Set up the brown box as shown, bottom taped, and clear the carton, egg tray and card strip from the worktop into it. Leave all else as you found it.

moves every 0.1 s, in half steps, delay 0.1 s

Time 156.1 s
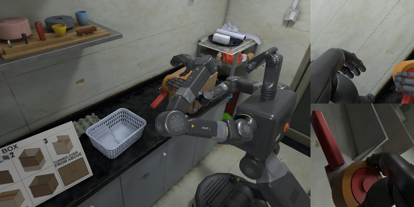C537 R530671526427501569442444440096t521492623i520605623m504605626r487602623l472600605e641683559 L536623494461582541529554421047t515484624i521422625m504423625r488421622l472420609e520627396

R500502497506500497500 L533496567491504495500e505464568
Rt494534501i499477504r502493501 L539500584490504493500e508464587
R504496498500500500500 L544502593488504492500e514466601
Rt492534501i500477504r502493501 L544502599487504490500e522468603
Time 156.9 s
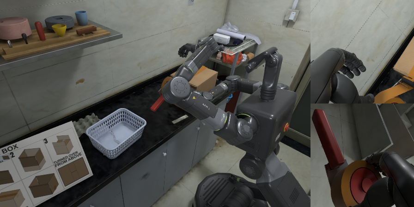C537 R530672526428501569441448438096t521490623i521605623m504605626r488603623l472600605e640682559 L550624528472592529530537412047t515484624i521422625m504423625r488421622l472420609e527614431

L544524593488496486500e548498595
R501496499t491535501r502492501 L544536588488492486500e551506592
L541546585487490485500e557512589
L539552584488486483500
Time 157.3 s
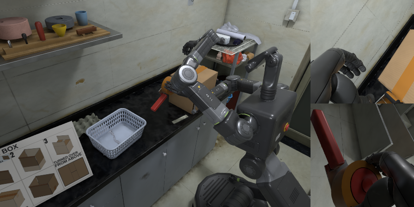C537 R530672526428501569441448438096t518490623i521605623m504606626r488604623l472600605e640682559 L561632551482597517536523410047t515484624i521422625m504423625r488421622l472420609e541614457

L541552582488486483500
L541552579488486483500
L538556577488486486500
L532564566490488488500
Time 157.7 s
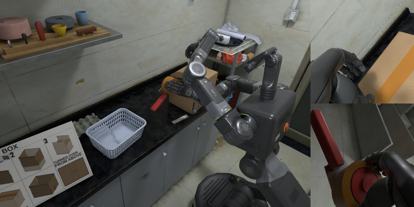C537 R530672526428501569441448438096t517490623i521605623m505606626r489604623l472600605e640682559 L570644568494600505547508412047t515484624i521422625m504423625r488421622l472420609e557620476

L524572550493490490500
L514578529497494494500e524538530
L507576513500498497500
L501564501
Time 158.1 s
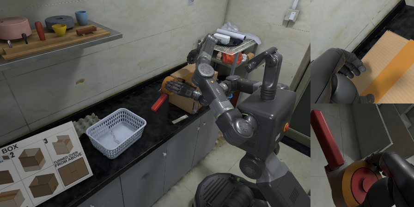C537 R530672526428501569441448438096t517490623i521605623m505606626r489604623l472600605e640682559 L574658578499600499553500415047t515484624i521422625m504423625r488421622l472420609e565627483

L500552497
L500542497
R501500499503500500500 L500530497
R501508499504500498500e503494500 L500514497
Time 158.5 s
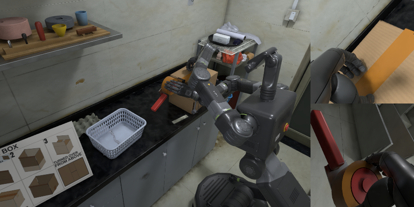C537 R530672526427501569441448438096t517490623i521605623m505606626r489604622l472600605e640682559 L575671579500600500553500415047t515484624i521422625m504423625r488421622l472420609e561633483

R501516499504500496500
R501518501505500494500 Lt500500501
R501524501505500494500
R501520501506500497500 Lm499499500
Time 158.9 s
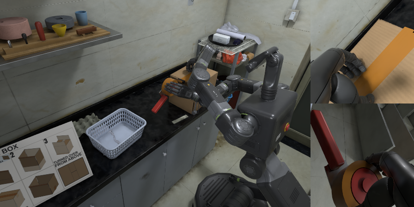C537 R530676526427501569439452436096t516490623i522606623m505606626r489604622l472600605e641682559 L575671579500600501553501415046t515484624i521422625m504423625r488421622l472420609e560633483

R501522501
R503522503501502499500r500489502 Lm499499501
R501522501
R501522501 Lm500500501
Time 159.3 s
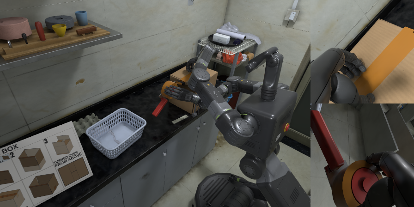C537 R530682526427501569438456435096t515491623i522606623m505607626r489605622l472600605e641685558 L575671578500600500553500415046t515484624i521422625m504422625r488421622l472420609e561633483

R503524503501500499500t497534501e503508500 Lt499501500i499500500
R503524503e503506500
R503522503e503510497
R501522501
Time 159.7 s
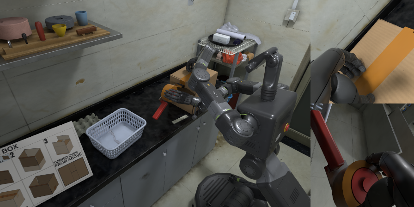C537 R530688526427501569438457434096t515491623i522606623m505607626r489605622l472600605e642687558 L574671579500600500553500415046t515484624i520422625m504423625r488421622l472420609e561633483

R503520503501500501500t498534501m500478501 Li501500500
R503508503 Lt499501500
R503500503500502500500
hold
